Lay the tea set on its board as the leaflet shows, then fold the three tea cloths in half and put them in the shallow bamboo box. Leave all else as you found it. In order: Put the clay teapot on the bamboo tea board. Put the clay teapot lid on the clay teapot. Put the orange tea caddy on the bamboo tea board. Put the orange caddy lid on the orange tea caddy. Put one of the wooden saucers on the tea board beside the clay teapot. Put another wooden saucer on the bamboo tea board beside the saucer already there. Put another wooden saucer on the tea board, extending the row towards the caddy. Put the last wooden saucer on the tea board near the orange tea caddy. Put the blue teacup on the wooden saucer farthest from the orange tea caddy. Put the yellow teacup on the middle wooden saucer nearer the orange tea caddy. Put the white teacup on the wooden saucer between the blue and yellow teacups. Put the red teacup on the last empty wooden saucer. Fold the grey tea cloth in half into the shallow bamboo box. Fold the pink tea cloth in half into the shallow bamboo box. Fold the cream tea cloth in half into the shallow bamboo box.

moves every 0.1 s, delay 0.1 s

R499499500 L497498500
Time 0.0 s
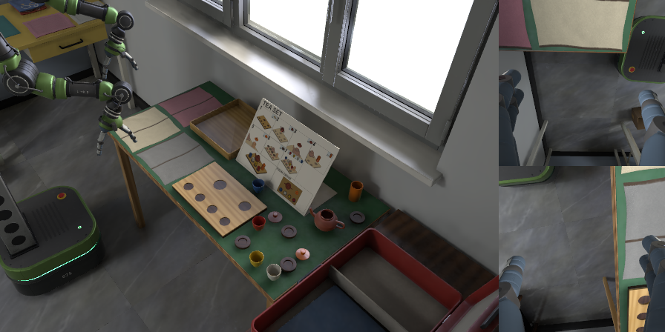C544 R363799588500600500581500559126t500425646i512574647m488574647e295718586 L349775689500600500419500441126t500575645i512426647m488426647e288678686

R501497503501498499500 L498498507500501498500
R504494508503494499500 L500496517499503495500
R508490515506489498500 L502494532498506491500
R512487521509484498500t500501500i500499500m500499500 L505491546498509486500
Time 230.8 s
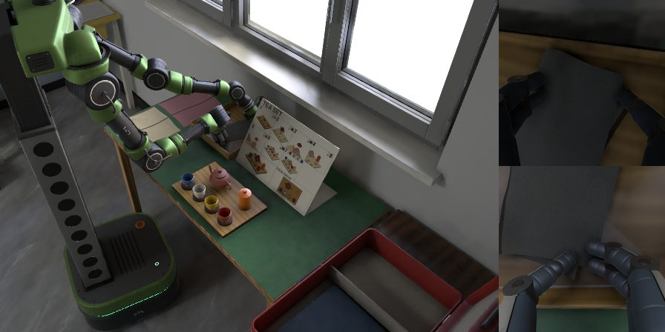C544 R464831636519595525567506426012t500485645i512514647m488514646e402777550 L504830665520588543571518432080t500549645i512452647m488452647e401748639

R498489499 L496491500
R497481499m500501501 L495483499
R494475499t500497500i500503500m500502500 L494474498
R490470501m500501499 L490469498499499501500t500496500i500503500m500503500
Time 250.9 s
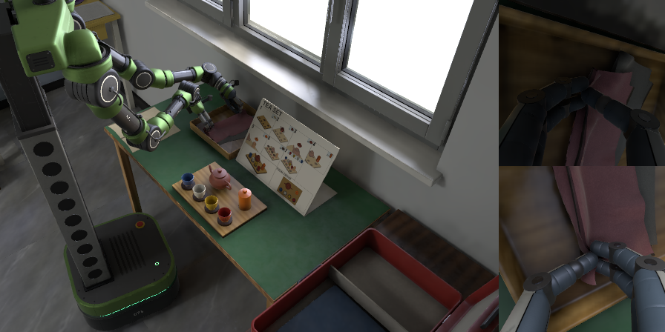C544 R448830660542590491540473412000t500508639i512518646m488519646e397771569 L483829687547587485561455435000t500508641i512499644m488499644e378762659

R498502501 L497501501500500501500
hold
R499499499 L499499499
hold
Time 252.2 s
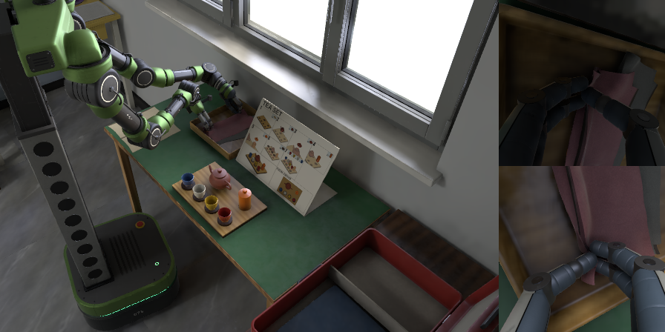C544 R447831661541591491540473413000t500505641i512516646m488517646e397771571 L483830688546587484562456435000t500508642i512497645m488497645e378761661

R499497499t500476504i500503501m500501501 L499496499t500511503i500486501m500486502
R499497500t500488502i500503501 Lt500507502i500491501m500491502
R499496500t500493500i500505500m500505500 L499496499t500506500i500493500m500493500
R499496500m500504500 L499496499t500503500
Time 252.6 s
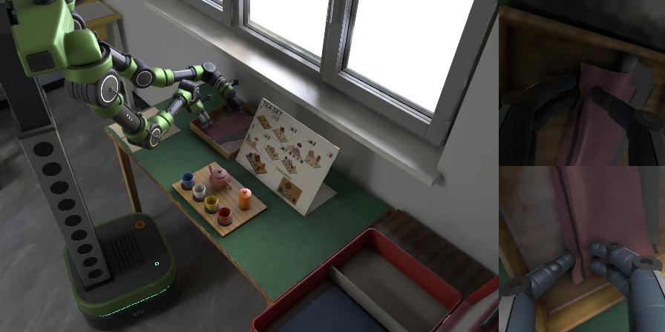C544 R447830661541591491540473413018t500481646i512516647m488516647e397770571 L482829688546587484562456435018t500518646i512483646m488483647e378761660

R499495500t500496500i500505500m500506500 L498495500t500504500i500495500m500495500
R499495500m500504500 L498495500t500503500i500497500
R499493500t500495500i500505500m500505500 L498493501t500505500i500495500m500495500
R498491501 L497491502
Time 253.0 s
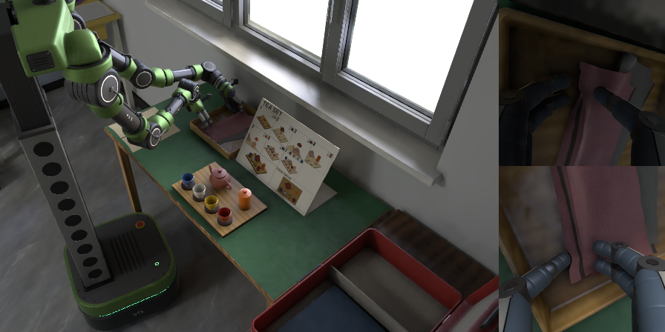C544 R447829661541591491540473413026t500478645i512521646m488521646e397770571 L482828688546587484562456435026t500522646i512478646m488479647e378762660

R496489502t500495500i500505500m500505500 L496488502t500505500i500495500m500495500
R495487503i500504500 L495486502
R492483501t500496500i500505500m500504500 L492482501500500501500t500504500i500496500m500496500
R488477499500500502500m500503500 L488477498500500502500m500497500
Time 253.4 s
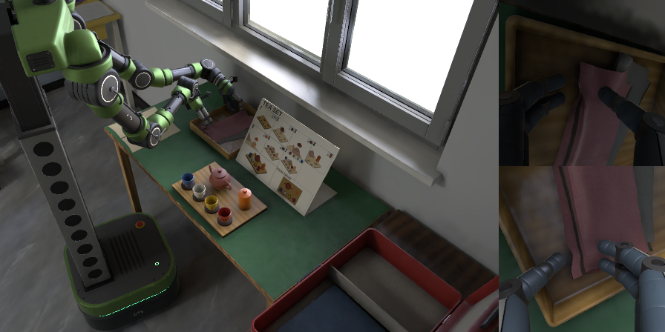C544 R446825662541591491540473413038t500472645i512527646m488527646e397770571 L481825689546587484562456435037t500528646i512473647m488473647e375763660

R483471495501500504500t500496500i500504500m500504500 L483471495501499504500t500504500i500496500m500496500
R478466492501500505500 L478466491502499506500
R475463489501500506500t500496500i500504500m500504500 L475462489503499507500t500504500i500496500m500496500
R473462488501499506500 L473461488503500507500
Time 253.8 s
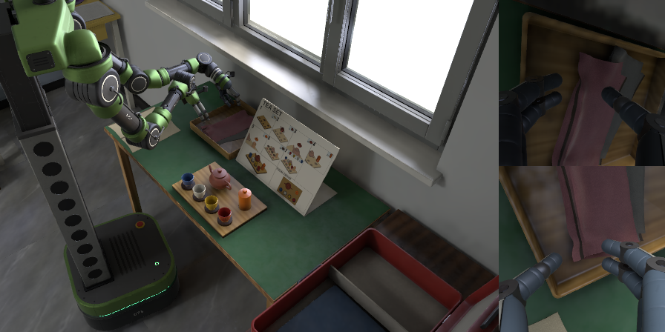C544 R440816661538592492541475412046t500468645i512531646m488531647e395772569 L476815688542590486564459435045t500532646i512469647m488469647e370768656

R476466489501499506500i500503500m500503500 L476466489502500506500t500503500i500497500m500497500
R482474491 L481474492501500505500
R489484494500500503500t500499500 L489483495t500501500
R495491497 L494492497
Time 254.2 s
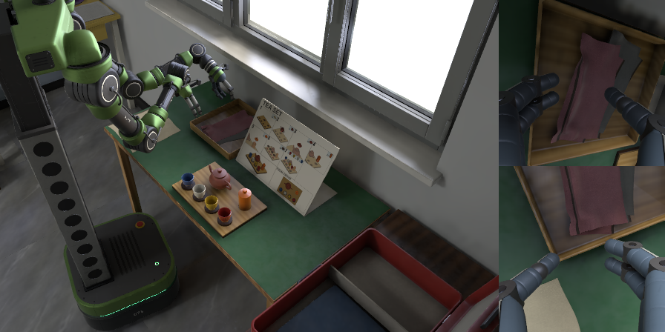C544 R433806658533594493543478413051t500466645i512534646m488534646e394773568 L468805685536592488567465434051t500535646i512466647m488466647e366771653

hold
R499498499
hold
hold
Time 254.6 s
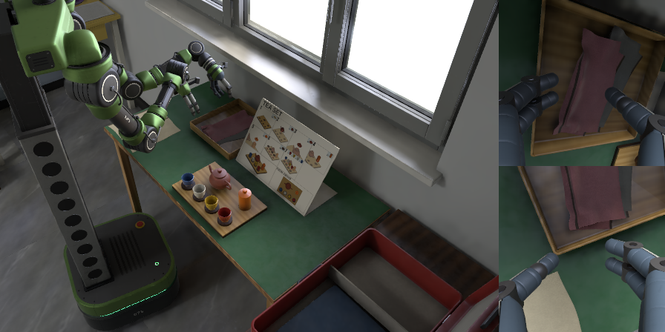C544 R432805657532595492543479412051t500465645i512534646m488534646e394773568 L467804684535593488567466434052t500535646i512466647m488466647e366771653

R505501496503498501500t500502500i500499500m500499500 L504501496504500502500t500501500i500498500m500498500
R511503494505497502500t500507499i500495500m500495500 L509503494507500503500t500504500i500496500m500496500
R518506490508494503500t500505500 L515506490512500506500
R524508487510492504500t500505500i500495500m500495500 L519508487516500507500t500504500i500497500m500496500
R527510484512491505500t500504500i500495500m500495500 L521509486518500508500t500504500i500496500m500496500
